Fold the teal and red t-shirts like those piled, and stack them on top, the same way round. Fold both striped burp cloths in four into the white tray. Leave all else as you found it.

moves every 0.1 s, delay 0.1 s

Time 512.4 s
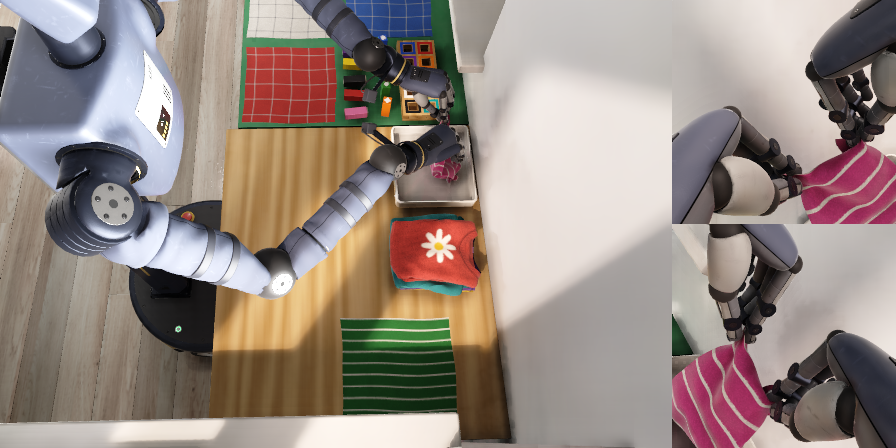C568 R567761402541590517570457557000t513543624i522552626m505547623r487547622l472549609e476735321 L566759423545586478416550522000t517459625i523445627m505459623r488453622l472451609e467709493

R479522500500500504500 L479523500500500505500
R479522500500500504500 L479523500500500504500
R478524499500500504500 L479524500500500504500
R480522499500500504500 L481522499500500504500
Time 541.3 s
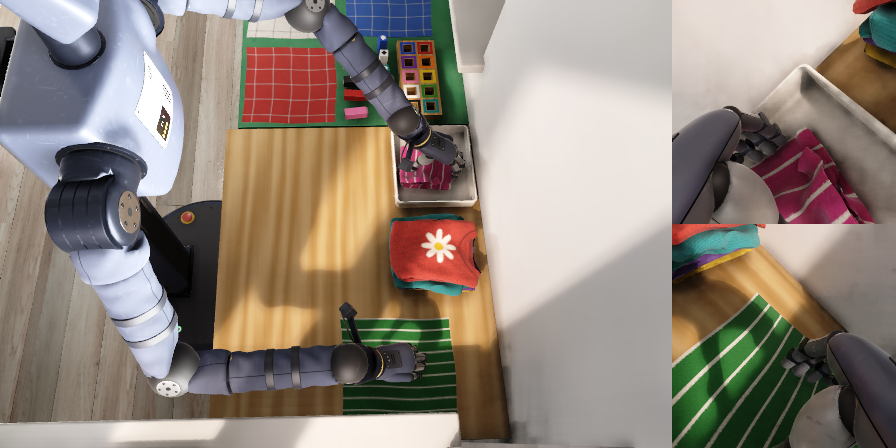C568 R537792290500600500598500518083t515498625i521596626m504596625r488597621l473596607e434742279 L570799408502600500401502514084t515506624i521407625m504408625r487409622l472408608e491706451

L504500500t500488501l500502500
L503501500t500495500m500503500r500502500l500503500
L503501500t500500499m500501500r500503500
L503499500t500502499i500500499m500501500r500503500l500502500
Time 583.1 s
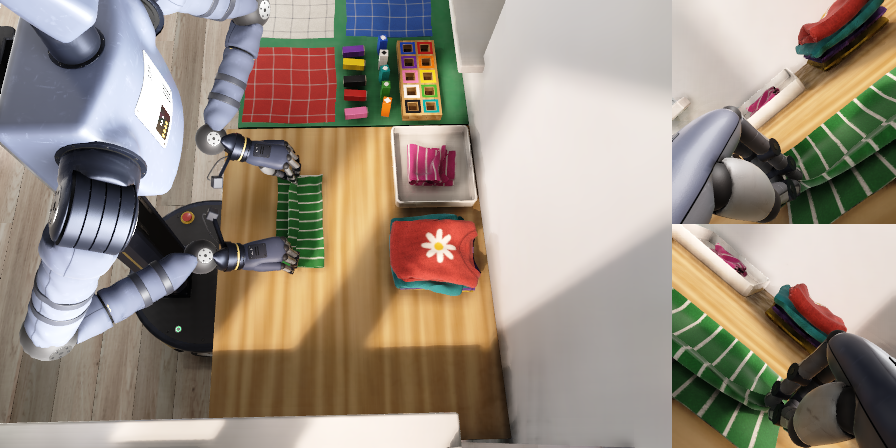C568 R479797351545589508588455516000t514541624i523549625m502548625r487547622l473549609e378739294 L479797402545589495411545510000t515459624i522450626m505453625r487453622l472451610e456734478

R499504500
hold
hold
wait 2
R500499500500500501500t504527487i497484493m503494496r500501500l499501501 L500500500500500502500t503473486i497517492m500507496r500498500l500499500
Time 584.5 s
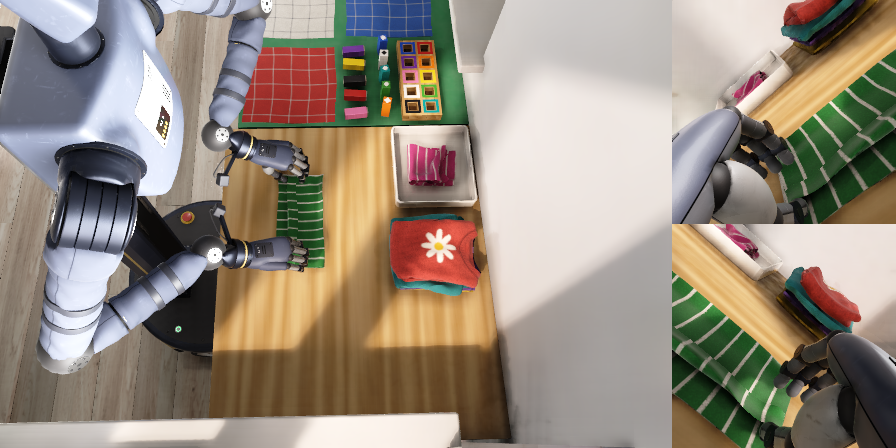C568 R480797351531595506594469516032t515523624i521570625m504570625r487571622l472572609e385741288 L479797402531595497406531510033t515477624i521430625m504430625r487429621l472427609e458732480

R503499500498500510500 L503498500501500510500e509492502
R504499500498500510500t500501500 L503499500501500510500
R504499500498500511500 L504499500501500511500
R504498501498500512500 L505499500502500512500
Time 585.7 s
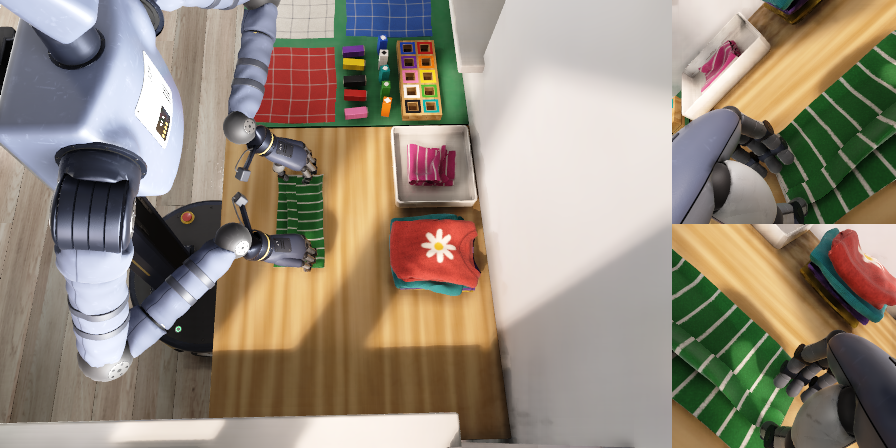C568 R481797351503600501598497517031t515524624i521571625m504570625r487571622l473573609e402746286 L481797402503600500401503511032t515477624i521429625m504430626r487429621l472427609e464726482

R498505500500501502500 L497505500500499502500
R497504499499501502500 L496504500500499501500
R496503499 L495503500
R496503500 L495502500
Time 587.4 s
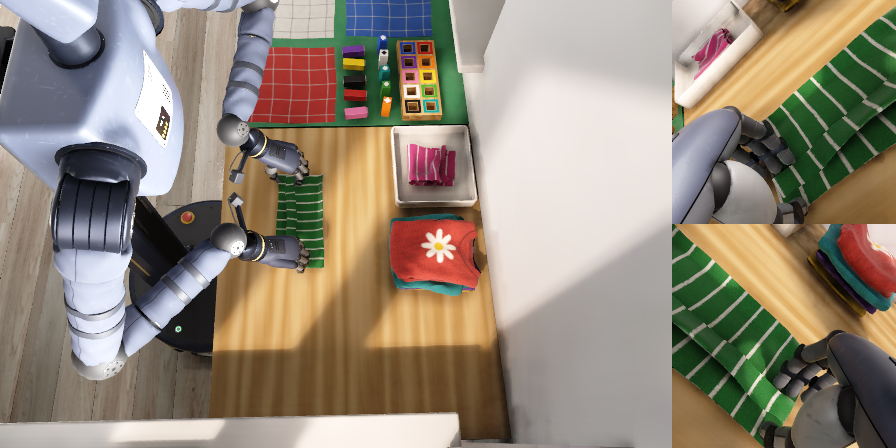C568 R477799351500600500599500516031t515524624i521571625m504570625r487571622l473573609e399745286 L476799402501600500400501509032t515477624i521429625m504430626r487429621l472427609e462728481

R498496500 L498496500
R498494500 L498495500
R498494500 L497494500
R497495500 L497494500
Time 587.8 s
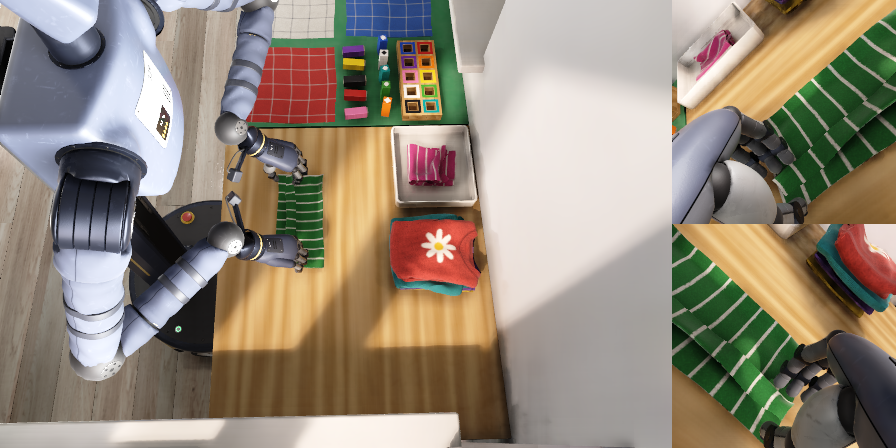C568 R476797351500600500599500516031t515524624i521571625m504570625r487571622l473573609e398745286 L475797402501600500400501509032t515477624i521429625m504430626r487429621l472427609e462728481

R496495500 L496495500
R495494500 L495495500
R494495499e498497495 L493495500
R492496499 L492496500e502500499
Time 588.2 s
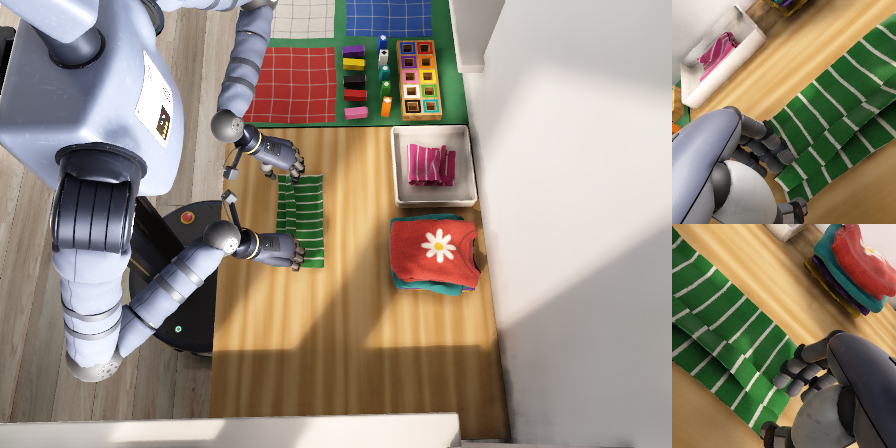C568 R474795351500600500599500516031t515524624i521571625m504570625r487571622l473573609e397744286 L473795402501600500400501509032t515477624i521429625m504430626r487429621l472427609e462728482

R491497500 L491497499
R490498500 L491498499
R489499500 L488499500
R487500500 L487500500
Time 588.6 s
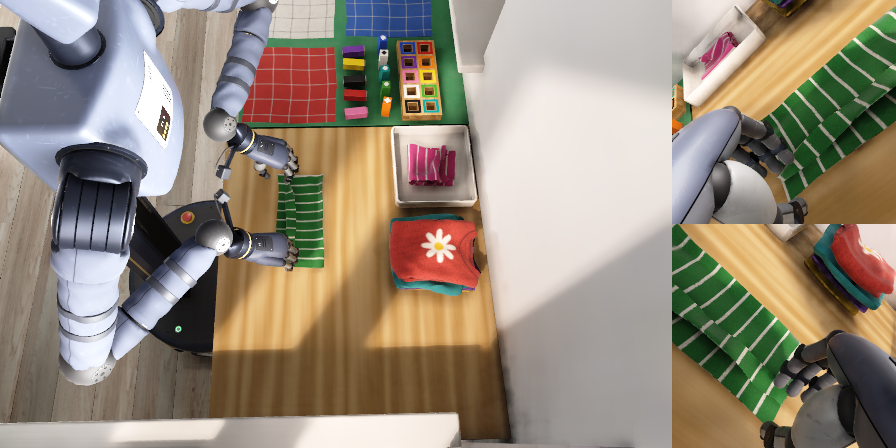C568 R471794350500600500599500516031t515524624i521571625m504570625r487571622l473573609e395743284 L469794402501600500400501509032t515477624i521429625m504430626r487429621l472427609e461728481

R488500500 L489501500
R490501500 L491501499
hold
L498500500
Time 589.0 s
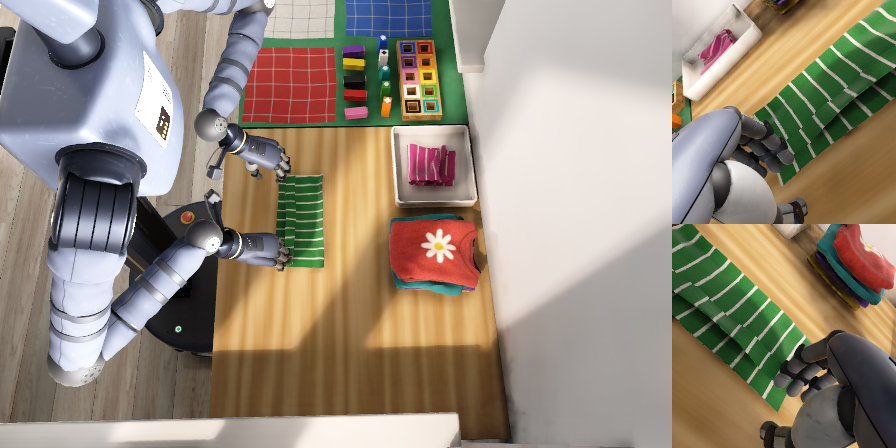C568 R466794350500600500599500516031t515524624i521571625m504570625r487571622l473573609e391741283 L464794401501600500400501509032t515477624i521429625m504430626r487429621l472427609e459730481

R500500500
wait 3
R506500503502498500500 L507500499499502501500
R512500506503497500500 L513500498499503501500
R515500506502496500500 L515500497498504500500e509490503
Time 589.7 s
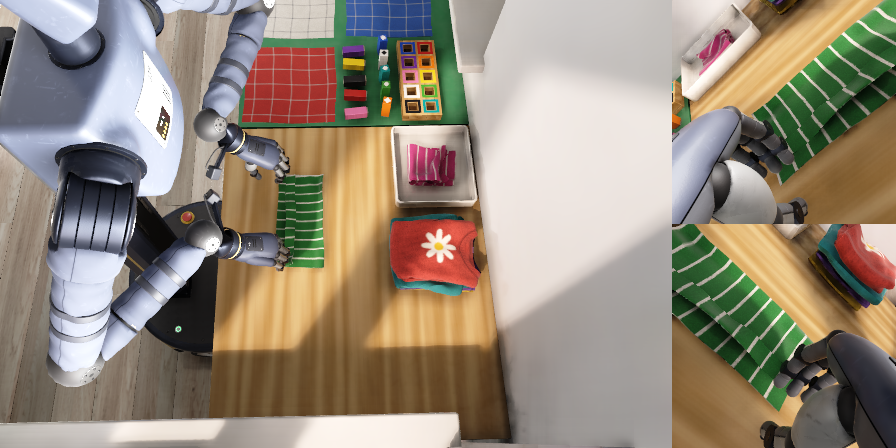C568 R467794351500600501599500517031t515524624i521571625m504570625r487571622l473573609e392741283 L465794401500600500401500510032t515477624i521429625m504430626r487429621l472427609e460730481

R514499506502496501500 L513499497498504500500
R512499506502496501500 L512499497499504500500
R511500506502497500500 L512500497499504500500
R510501507502497500500 L512501497499504500500
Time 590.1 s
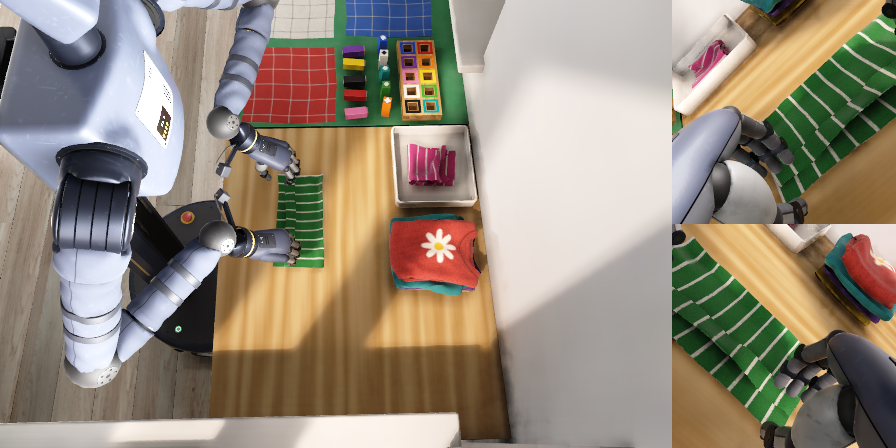C568 R473794354499600504597500522031t515524624i521571625m504570625r487571622l473573609e398743283 L471794400500600498401500516032t515477624i521429625m504430626r487429621l472427609e463726482

R511502507502497500500 L511502497499504500500
R511503507501497500500 L511503497499503500500
R510504506501497500500 L510504497499503500500
R507505505 L508505498500503500500
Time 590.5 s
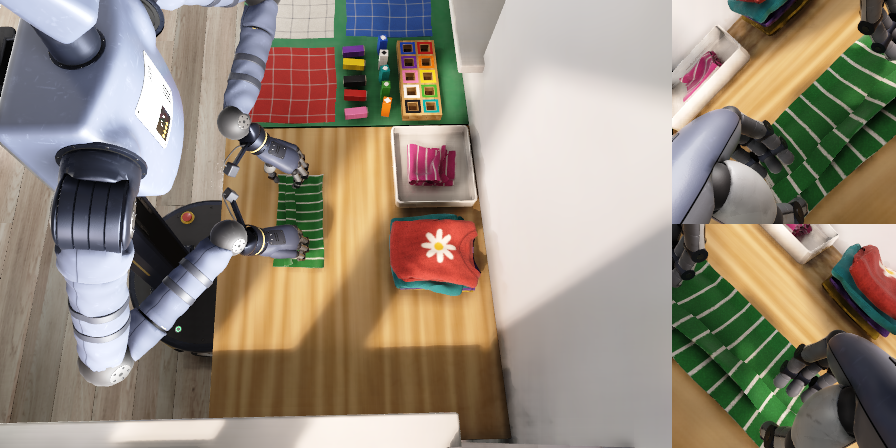C568 R477795357499600506596500527031t515524624i521571625m504570625r487571622l473573609e403745284 L476795399500600496402500521032t515477624i521429625m504430626r487429621l472427609e464724483

R504505503500499500500 L505505499500502500500
R502505502500499500500 L503505499
R501505501 L501505500
R499505500 L499505500e502499498
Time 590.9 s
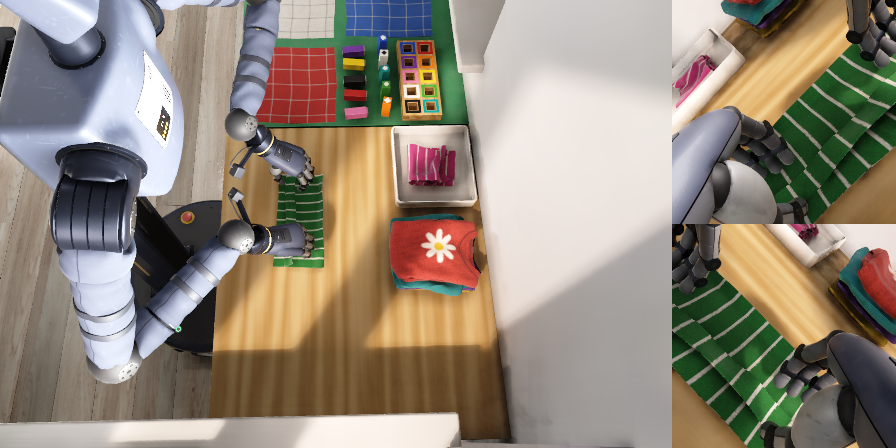C568 R479797358498600506596500529031t515524624i521571625m504570625r487571622l473573609e406746285 L479797398499600496403500524032t515477624i521429625m504430626r487429621l472427609e465724483

R499504500 L498504500e502499498
R497503500 L498503499e500501499
R496502500 L496502500
hold
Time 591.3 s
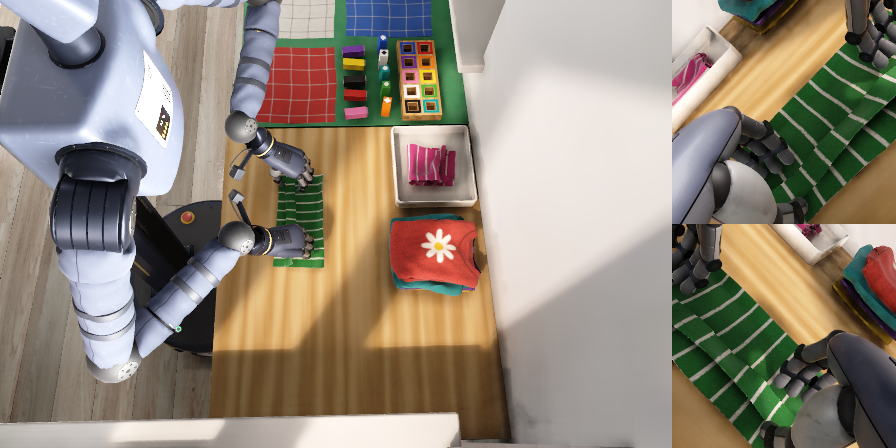C568 R479799358498600507596500529031t515524624i521571625m504570625r487571622l473573609e405746285 L478799398499600496403500524032t515477624i521429625m504430626r487429621l472427609e465724482

hold
hold
R498500500
R496500500
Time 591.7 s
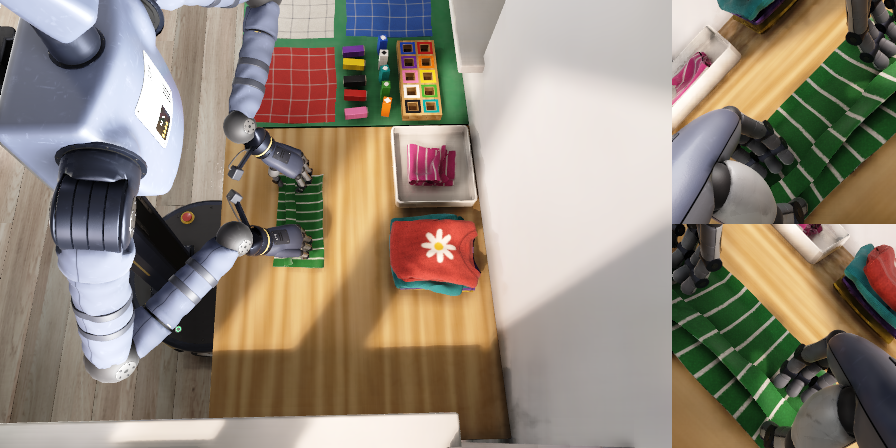C568 R478799358498600507596500529031t515524624i521571625m504570625r487571622l473573609e405746285 L477799398499600496403500524032t515477624i521429625m504430626r487429621l472427609e465724482

R495500500
R494499500
R493499500
R493499499
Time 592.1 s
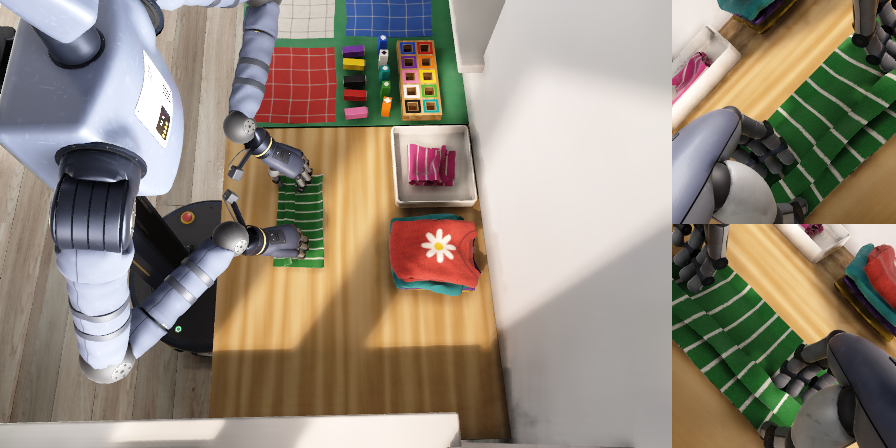C568 R476799358498600507596500529031t515524624i521571625m504570625r487571622l473573609e403745285 L477799398499600496403500524032t515477624i521429625m504430626r487429621l472427609e465724482

R493499499
R492498499
R492498500e497497496
R492498500
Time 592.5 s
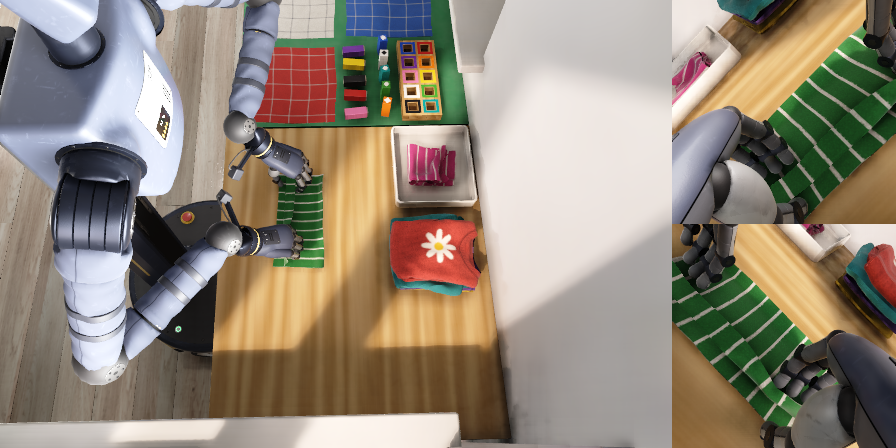C568 R473798358498600507596500529031t515524624i521571625m504570625r487571622l473573609e400744284 L477799398499600496403500524032t515477624i521429625m504430626r487429621l472427609e465724482

R493499500
R493499500
hold
R498500500
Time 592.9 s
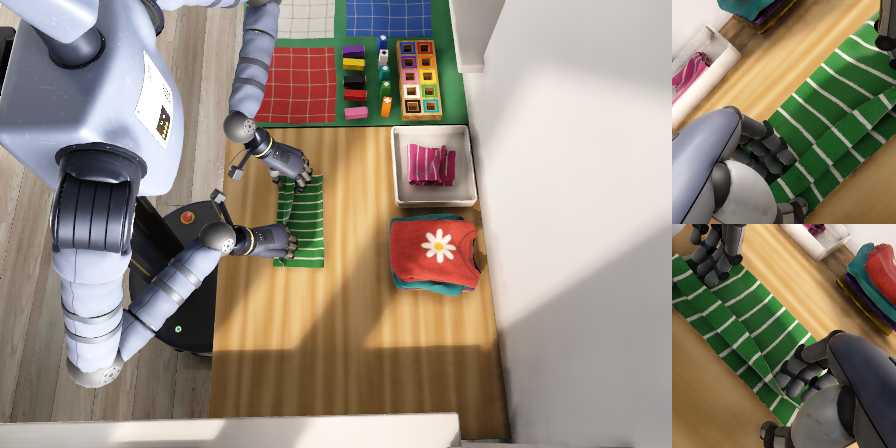C568 R470798358498600507596500529031t515524624i521571625m504570625r487571622l473573609e399743283 L477799398499600496403500524032t515477624i521429625m504430626r487429621l472427609e465724482

hold
R500500500
hold
hold
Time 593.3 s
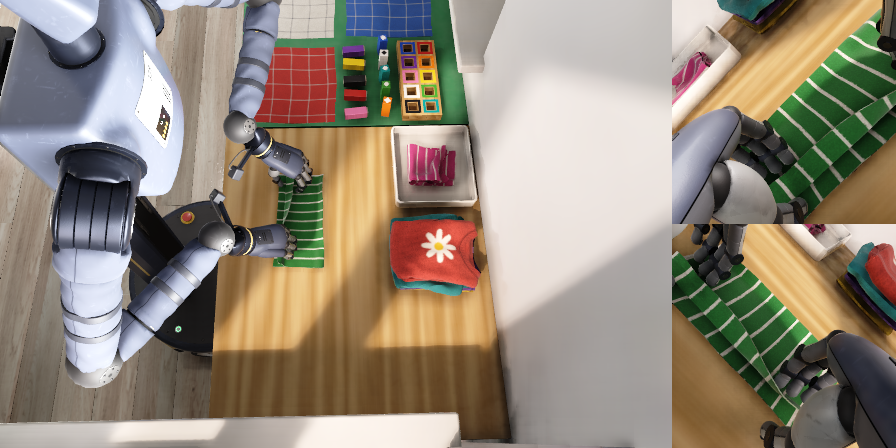C568 R469798358498600507596500529031t515524624i521571625m504570625r487571622l473573609e398743283 L477799398499600496403500524032t515477624i521429625m504430626r487429621l472427609e465724482

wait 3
L498500500
L495500500
L494500500
L493500500
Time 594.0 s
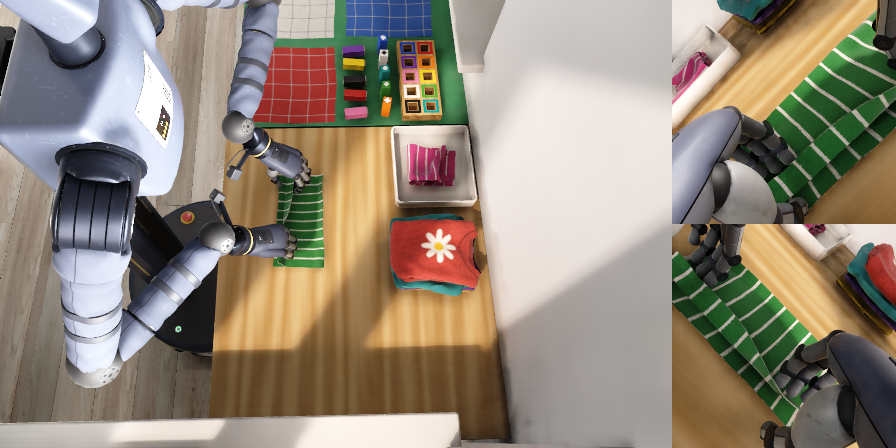C568 R469798358498600507596500529031t515524624i521571625m504570625r487571622l473573609e398743283 L476799398499600496403500524032t515477624i521429625m504430626r487429621l472427609e465725482

L493499500
L493499500
L493498499
L492498499
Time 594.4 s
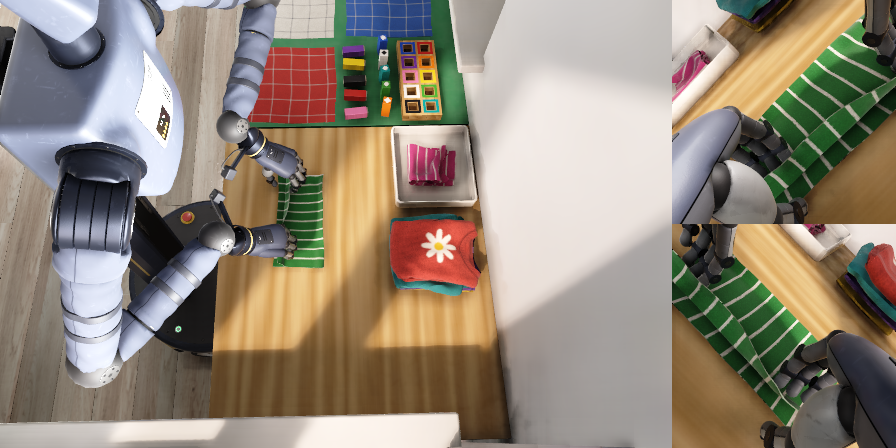C568 R469798358498600507596500529031t515524624i521571625m504570625r487571622l473573609e398743283 L473799398499600496403500524032t515477624i521429625m504430626r487429621l472427609e463726482

R499500500 L491498500
L491498500
R498500500 L492498500
R496500500 L492499499
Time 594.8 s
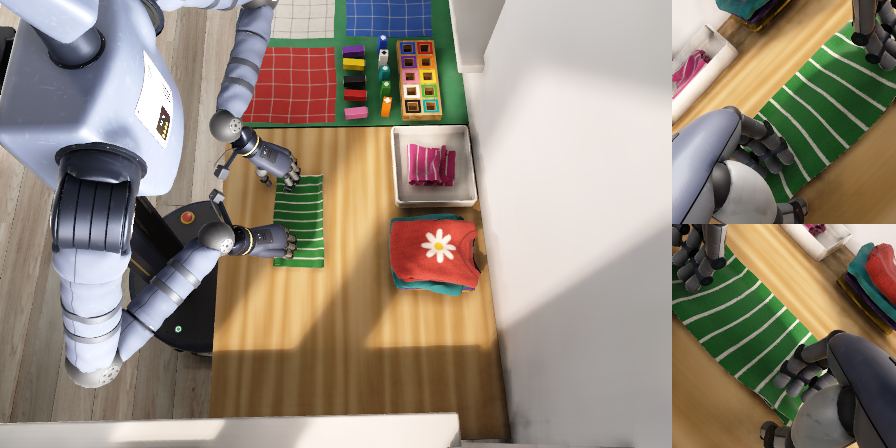C568 R469798358498600507596500529031t515524624i521571625m504570625r487571622l473573609e398743283 L470798398499600496403500524032t515477624i521429625m504430626r487429621l472427609e462727482

R495501500 L493500500e500501499
R495501500 L493501500
R494502500 L493502500
R493502500 L493503500
